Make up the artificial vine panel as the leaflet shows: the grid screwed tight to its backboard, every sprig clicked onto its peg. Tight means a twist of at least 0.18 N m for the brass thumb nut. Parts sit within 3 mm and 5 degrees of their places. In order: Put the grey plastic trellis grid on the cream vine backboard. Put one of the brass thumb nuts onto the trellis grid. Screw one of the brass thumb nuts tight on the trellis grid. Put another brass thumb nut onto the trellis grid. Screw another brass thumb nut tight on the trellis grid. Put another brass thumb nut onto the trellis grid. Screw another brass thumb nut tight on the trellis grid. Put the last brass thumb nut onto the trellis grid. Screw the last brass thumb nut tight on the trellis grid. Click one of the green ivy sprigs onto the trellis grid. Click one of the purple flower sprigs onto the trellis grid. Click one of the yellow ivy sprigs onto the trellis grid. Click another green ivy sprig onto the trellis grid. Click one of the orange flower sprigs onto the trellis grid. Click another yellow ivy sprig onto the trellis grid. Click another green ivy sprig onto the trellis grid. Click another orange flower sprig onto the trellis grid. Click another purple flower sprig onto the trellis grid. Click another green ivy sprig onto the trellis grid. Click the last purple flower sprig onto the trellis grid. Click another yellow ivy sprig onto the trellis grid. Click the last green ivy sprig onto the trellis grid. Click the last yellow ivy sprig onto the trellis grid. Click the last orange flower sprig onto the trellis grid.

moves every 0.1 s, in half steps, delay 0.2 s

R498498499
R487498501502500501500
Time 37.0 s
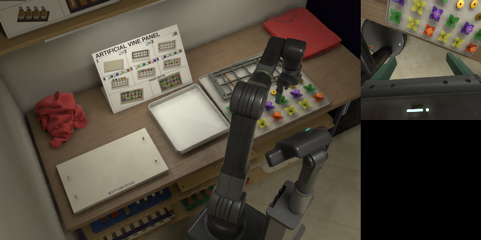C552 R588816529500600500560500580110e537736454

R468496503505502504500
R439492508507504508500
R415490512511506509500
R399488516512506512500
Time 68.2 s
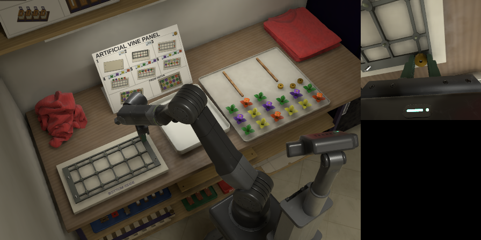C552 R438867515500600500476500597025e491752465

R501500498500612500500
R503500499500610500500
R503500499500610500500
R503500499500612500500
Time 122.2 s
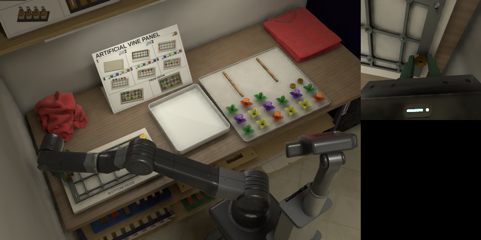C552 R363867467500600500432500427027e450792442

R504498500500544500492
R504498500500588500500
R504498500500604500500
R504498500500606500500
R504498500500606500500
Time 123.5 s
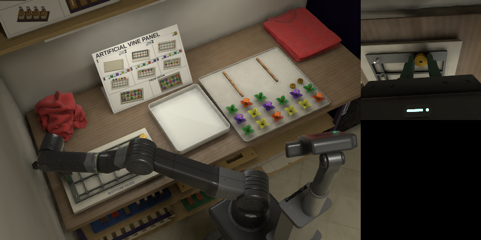C552 R363867467500600500460500592027e451792442

R504496500500606500500
R504496500500608500500
R504496500500608500500
R504496500500606500500
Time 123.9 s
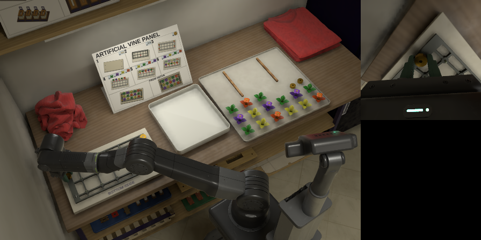C552 R363868467500600500536500593027e451792442

R504496500500606500500
R504496500501606498500
R504496500501600498514
R504496500500564500508
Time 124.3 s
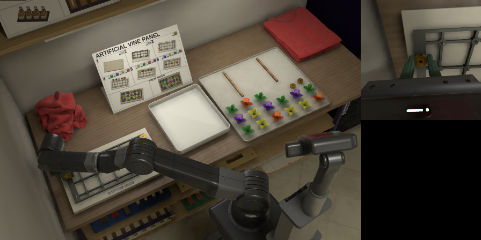C552 R363868467500600500591500541027e451791442

hold
hold
hold
hold
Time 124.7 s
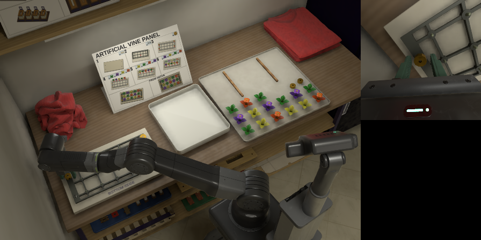C552 R363867467500600500600500504041e451791442

R503498499500494500500
R503498499500458500500
R502498501500416500500
R502496501500398500500
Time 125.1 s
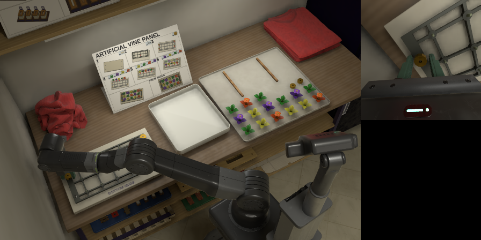C552 R363867467500600500600500509035e451792442

R503498499500394500500
R503498499500394500500
R503498499500394500500
R503496499500394500500
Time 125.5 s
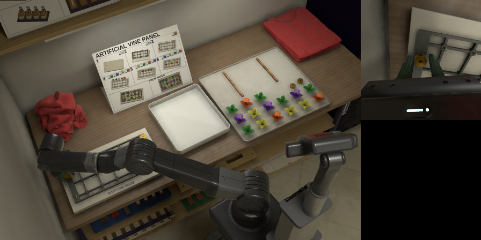C552 R363868467501600500567500575035e450792442

R504498500500394500500
R504498500500394500500
R503498499500394500500
R503496499499394502500
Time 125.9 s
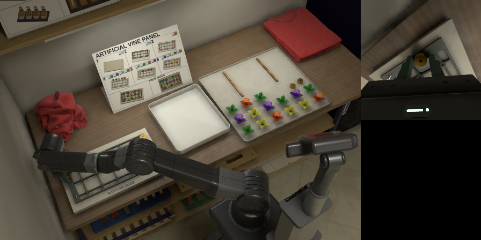C552 R363868467501600500494500600035e450792442

R503496499500394500500
R502496501500396500500
R503500499500396500500
R503498499500394500500
